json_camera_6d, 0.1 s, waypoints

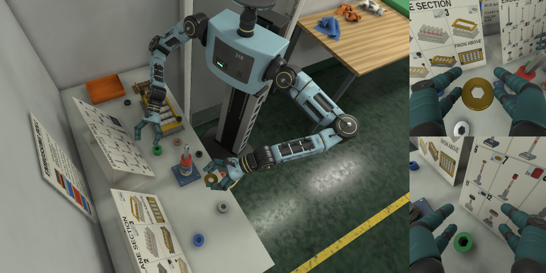R -269 15 1175, -22 98 1, -97 -22 6, 70, tips 19 -43 131, 19 43 131, -19 43 131, -19 -43 131. L 21 159 968, -86 39 32, -17 -83 53, 47, tips 19 32 131, 19 -31 131, -19 -33 131, -19 33 131. Base. Camera 1893, 7 -55 -83
{"right": {"position": [-0.269, 0.015, 1.175], "rotation": [-0.064, -0.001, -0.998, -0.973, -0.222, 0.063], "gripper": 0.070, "thumb": [0.019, -0.043, 0.131], "index": [0.019, 0.043, 0.131], "middle": [-0.019, 0.043, 0.131], "ring": [-0.019, -0.043, 0.131]}, "left": {"position": [0.021, 0.159, 0.968], "rotation": [-0.474, -0.404, -0.782, -0.171, -0.829, 0.532], "gripper": 0.047, "thumb": [0.019, 0.032, 0.131], "index": [0.019, -0.031, 0.131], "middle": [-0.019, -0.033, 0.131], "ring": [-0.019, 0.033, 0.131]}, "base": [0.000, 0.000, 0.000]}

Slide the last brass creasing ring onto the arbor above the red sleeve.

{"right": {"position": [-0.269, 0.015, 1.175], "rotation": [-0.063, -0.002, -0.998, -0.976, -0.211, 0.062], "gripper": 0.070, "thumb": [0.019, -0.044, 0.131], "index": [0.019, 0.043, 0.131], "middle": [-0.019, 0.042, 0.131], "ring": [-0.019, -0.043, 0.131]}, "left": {"position": [-0.032, 0.054, 0.959], "rotation": [-0.480, -0.443, -0.757, -0.085, -0.836, 0.542], "gripper": 0.048, "thumb": [0.019, 0.032, 0.131], "index": [0.019, -0.032, 0.132], "middle": [-0.019, -0.016, 0.127], "ring": [-0.019, 0.016, 0.128]}, "base": [0.000, 0.000, 0.000]}
